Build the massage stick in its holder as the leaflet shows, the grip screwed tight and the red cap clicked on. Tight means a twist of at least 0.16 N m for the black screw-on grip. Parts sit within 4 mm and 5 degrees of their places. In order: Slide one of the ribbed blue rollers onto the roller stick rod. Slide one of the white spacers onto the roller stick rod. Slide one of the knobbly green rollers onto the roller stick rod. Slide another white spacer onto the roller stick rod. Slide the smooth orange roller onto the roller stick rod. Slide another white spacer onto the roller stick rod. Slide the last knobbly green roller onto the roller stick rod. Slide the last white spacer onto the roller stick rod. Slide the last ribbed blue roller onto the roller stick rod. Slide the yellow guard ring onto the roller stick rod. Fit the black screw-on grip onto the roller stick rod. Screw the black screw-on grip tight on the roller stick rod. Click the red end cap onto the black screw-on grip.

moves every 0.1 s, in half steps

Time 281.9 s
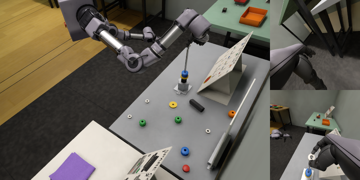C546 R560658477468590528574505568010t516527625i522559625m505544567r488541559l473539554e489654439 L533773628500600500407500463096t515512623i526395624m505394625r484394622l460398603e438698595

R500508500
R500508500
R500508500
R500508500
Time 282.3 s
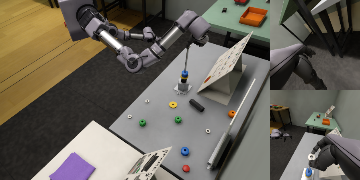C546 R560660478468590528574505568010t516527625i522559625m505544567r488541559l473539554e488654439 L533773628500600500407500463096t515512623i526395624m505394625r484394622l460398603e438698595

hold
hold
hold
R500526500
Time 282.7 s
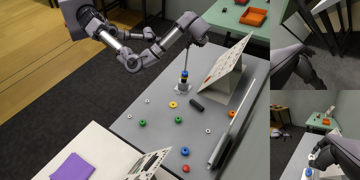C546 R560661478468590528574505568010t516527625i522559625m505544567r488541559l473539554e488654438 L533773628500600500407500463096t515512623i526395624m505394625r484394622l460398603e438698595

R500554500
R498576500
R500592500
R500600500
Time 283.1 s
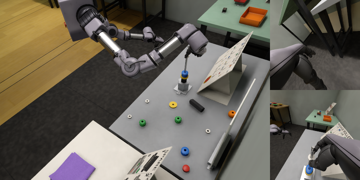C546 R560679478467590528573505568010t516527625i522559625m505544567r488541559l473539554e483659436 L533773628500600500407500463096t515512623i526395624m505394625r484394622l460398603e438698595

R500598500t500507498i499494498
R500600500t500508498i499493498
R500596500t500507498i499494498
R500576500t501508498i499493498m500501499r500500499l500500499
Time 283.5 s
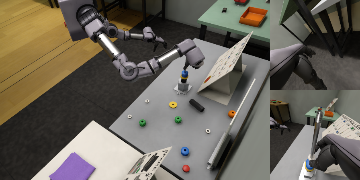C546 R560699478467590528573505568009t515527624i522560625m505544567r488541559l473539554e479667438 L533773628500600500407500463096t515512623i526395624m505394625r484394622l460398603e438698595

R500556500i499491497l500501499
R500530500t502507499i499492498m500501498r500501498
Rt502505499i500494498m500500499r500501500
Rm500500501r500500501l500500501
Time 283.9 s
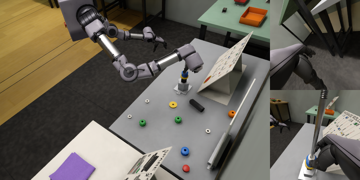C546 R560705478468590528574505568010t515527625i522559626m505545565r488542558l472539553e479670440 L533773628500600500407500463096t515512623i526395624m505394625r484394622l460398603e438698595

Rm500499502
R500500500t501504499i500496499
R500502500t500502500i500499500m500500499r500500499l500500499
R500504500t499500500i500501500l500500499
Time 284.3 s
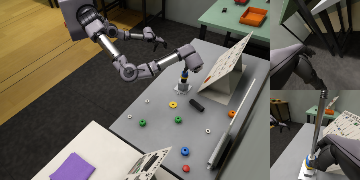C546 R560705478468590528574505568011t516526625i522560626m505544566r488542559l472539553e479670440 L533773628500600500407500463096t515512623i526395624m505394625r484394622l460398603e438698595

Rt500499500
R502500498t500499500i500501500
R515498485t500499500i500501500
R528498467t500497500i500503500
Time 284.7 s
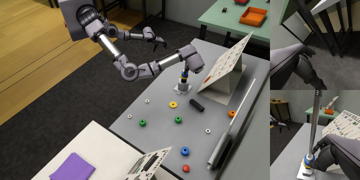C546 R562705475468590528574505568013t515525625i522561626m505544565r488542558l472539553e480670441 L533773628500600500407500463096t515512623i526395624m505394625r484394622l460398603e438698595

R531500447500504500500t500494500i501508500m500500502r500500502l500499502
R524504429500508500500t500492500i501512500m500499505r500499505l500499504
R495518410498516500500t500490500i501513500m500500506r500499505l500499504
R465532398498524500500t500489500i501512500m500500506r500499505l500499504
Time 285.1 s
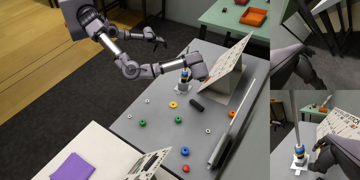C546 R564708459470590531579505561028t515516625i523574626m505544571r489541563l473538557e482666440 L534772628500600500407500463096t515512623i526395624m505394625r484394622l460398603e438698595

R449538391500526500500t500492500i501508500m500500504r500499503
R449538391500528500500t500497500
R453536395500528500500i500502500r500500501l500500501
R453536397500528500500t500501500m500500501r500500501
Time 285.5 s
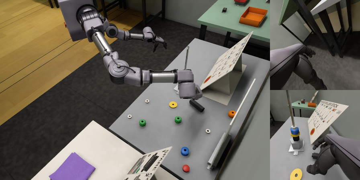C546 R553716436477590537590506543036t515511625i524580626m505543574r489540565l473538559e468653424 L533773628500600500407500463096t515512623i526395624m505394625r484394622l460398603e438698595

R453536393500528500500
R453538393500528500500
R458542412500524500500
R468548430498518500500
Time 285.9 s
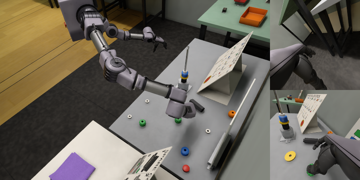C546 R544725415485590540597505525036t515511625i524581626m505544574r489540566l473538559e465645420 L533773628500600500407500463096t515512623i526395624m505394625r484394622l460398603e438698595

R480550457500510500500
R491542484500504500500
R498526498
hold
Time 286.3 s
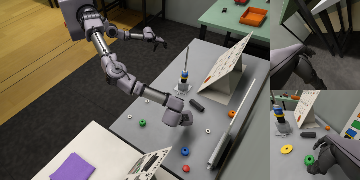C546 R543732411486590541597505522036t515511625i524581626m505544574r489540566l473538559e464654422 L533773628500600500407500463096t515512623i526395624m505394625r484394622l460398603e438698595

hold
hold
R498510504t500501500i500498500
R498520508t500504500i500495500
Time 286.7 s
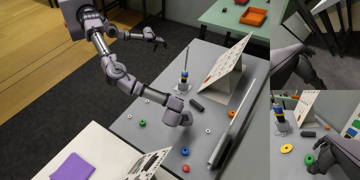C546 R542734411486590541597505522035t515512625i523580626m505544574r489540566l473538559e464654423 L533773628500600500407500463096t515512623i526395624m505394625r484394622l460398603e438698595

R497524510
R498524508t500504500i500495500
R498522504t500504500i500495500
R500518502t500504500i500495500
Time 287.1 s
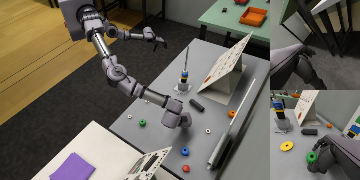C546 R542738413486590541597505522027t515516625i523573626m505544574r489540566l473538559e464658424 L533773628500600500407500463096t515512623i526395624m505394625r484394622l460398603e438698595

R502512500t500504500i500495500
R500508500t500505500i500495500
Rt500505500i500495500
Rt500501500i500499500
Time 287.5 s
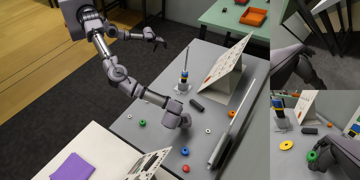C546 R542740413486590541597505522022t515520625i522570626m505544574r489540566l473538559e465660426 L533773628500600500407500463096t515512623i526395624m505394625r484394622l460398603e438698595

Rt500506499i500494499m500500499r500500499
Rt500511498i499489497m500500497r500500497l500500498
Rt501515497i499485496
Rm500500497r500500497l500500497
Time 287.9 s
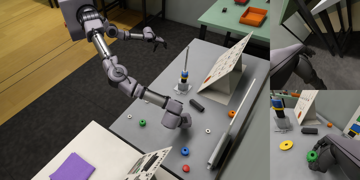C546 R542740413486590541597505522020t514521625i522568626m505544572r489540563l473538557e465660426 L533773628500600500407500463096t515512623i526395624m505394625r484394622l460398603e438698595

R500496500t502516497i499484496m500500497r500500497
R500478500m500500497l500500498
R502456502500498500500m500500497r500500497l500500498
R507436512500490500500m500500497r500501497l500500498
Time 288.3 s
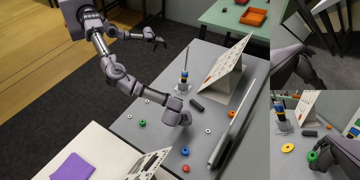C546 R542733413485590540597505523020t513521625i522568626m505544568r489540560l473538555e464655423 L533773628500600500407500463096t515512623i526395624m505394625r484394622l460398603e438698595

R517422529500480500500
R528410549500474500500t504516496i499485495m500500497r500501497l500501498
R533406564502474500500
R535406568502478500500m500500497r500501498l500501498
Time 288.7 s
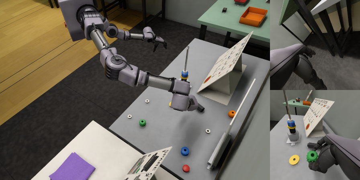C546 R548714425478590537591505540020t514521624i522568626m505544565r488541557l473539553e466642420 L533773628500600500407500463096t515512623i526395624m505394625r484394622l460398603e438698595

R534406570500482500500
R535408568500484500500
R536406570502484500500t504515497m500501499r500501500l500501499
R535408568502486500500
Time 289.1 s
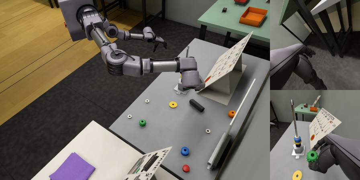C546 R555694439474590534586505551020t515521624i522568626m505544563r488542556l472539551e469636420 L533773628500600500407500463096t515512623i526395624m505394625r484394622l460398603e438698595

R534406570502486500500
R535410568502486500500
R536410570502486500500
R538408572500484500500
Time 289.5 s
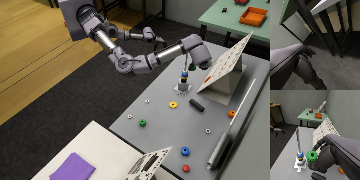C546 R563674454471590531580505560020t515521624i522568626m505545563r488543556l472540551e478648428 L533773628500600500407500463096t515512623i526395624m505394625r484394622l460398603e438698595

R534410572500484502500
R526418569500486502500
R515430563500488502500
R495456550
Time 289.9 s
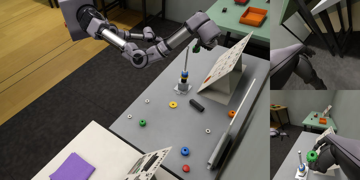C546 R567657468468590528574506567020t515521624i522568626m505545563r488543556l472540551e495651445 L533772628500600500407500463096t515512623i526395624m505394625r484394622l460398603e438698595

R484478539
R485494519
hold
R500500500502498500500
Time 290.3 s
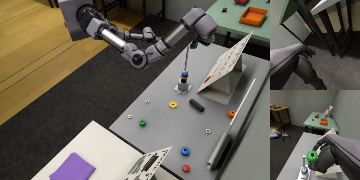C546 R565655472467590528574506567020t515521624i522568626m505545563r488543556l472540551e494652445 L533773628500600500407500463096t515512623i526395624m505394625r484394622l460398603e438698595

hold
hold
hold
hold
R493500510
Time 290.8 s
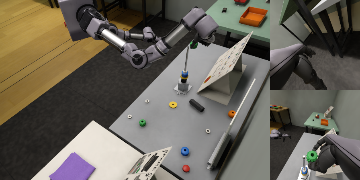C546 R565655472467590528573505568020t515521624i522568626m505545563r488543556l472540551e494652445 L533773628500600500407500463096t515512623i526395624m505394625r484394622l460398603e438698595

R485500519
R479500523
R479502521
R485504517
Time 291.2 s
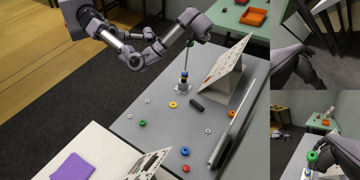C546 R560656476467590528573506568020t515521624i522568626m505545563r488543556l472540551e491653441 L533773628500600500407500463096t515512623i526395624m505394625r484394622l460398603e438698595

R489504511
R494504506
R498508500
R502508500
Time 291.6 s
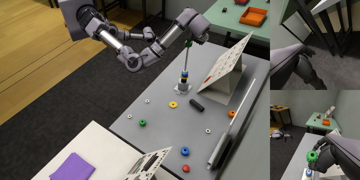C546 R559657477467590528573506568020t515521624i522568626m505545563r488543556l472540551e489653439 L533773628500600500407500463096t515512623i526395624m505394625r484394622l460398603e438698595

R502508500
R500508500
R500508500
hold
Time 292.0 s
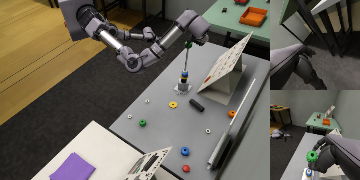C546 R560659478467590528573506568020t515521624i522568626m505545563r488543556l472540551e488654439 L533773628500600500407500463096t515512623i526395624m505394625r484394622l460398603e438698595

R500502500
hold
hold
R500522500
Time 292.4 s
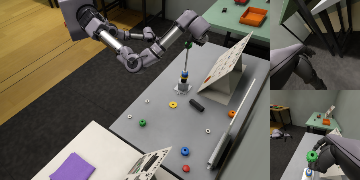C546 R560659478467590528573505568020t515521624i522568626m505545563r488543556l472540551e488654439 L533773628500600500407500463096t515512623i526395624m505394625r484394622l460398603e438698595

R500548500
R498572500
R500586500
R500594500
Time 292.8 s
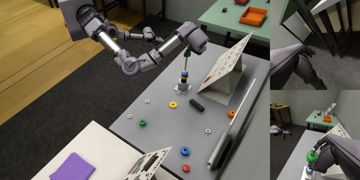C546 R560676478467590528573506568020t515521624i522568626m505545563r488543556l472540551e484658436 L533773628500600500407500463096t515512623i526395624m505394625r484394622l460398603e438698595

R500598500
R500592500
R500588500
R500572500
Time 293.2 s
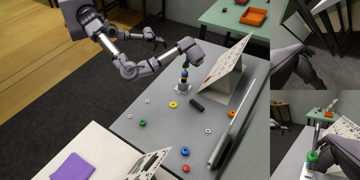C546 R559696478467590528573506568020t515521624i522568626m505545563r488543556l472540551e480665437 L533773628500600500407500463096t515512623i526395624m505394625r484394622l460398603e438698595

R500554500
R500528498
hold
hold
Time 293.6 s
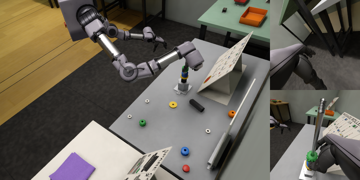C546 R559701477467590528573505568020t515521624i522568626m505545563r488543556l472540551e479668439 L533773628500600500407500463096t515512623i526395624m505394625r484394622l460398603e438698595

hold
R500502500t501512498i499488497
Rt501504499i500496499
R500502500t500499500i500501500
R504500498
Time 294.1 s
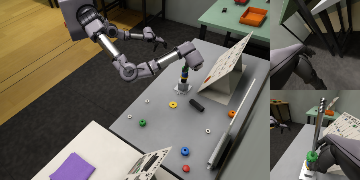C546 R559701477467590528573505568022t515520624i522569626m505545563r488543556l472540551e479668439 L533773628500600500407500463096t515512623i526395624m505394625r484394622l460398603e438698595

R517498483t500499500i500501500
R530498463500502500500
R539500444500512500500t500497500i500503500
R538508428500524500500t500494500i501507500m500499505r500498504l500499504
